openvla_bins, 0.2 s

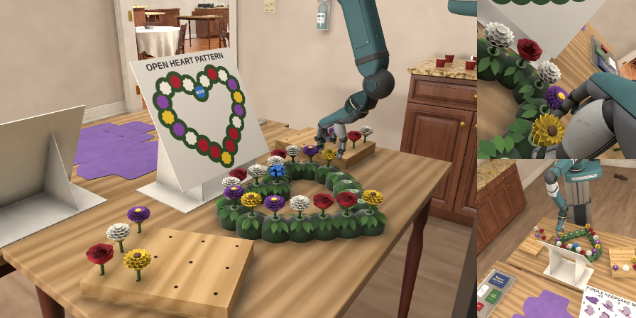R 258 -20 1150, 1 93 38, -70 -27 66, 27, tips 15 17 125, 15 74 126, 7 44 66. Camera 506, -1 -93 -38

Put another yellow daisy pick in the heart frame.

130 123 125 128 128 128 87 128 124 128 128 132 128 128 128 128
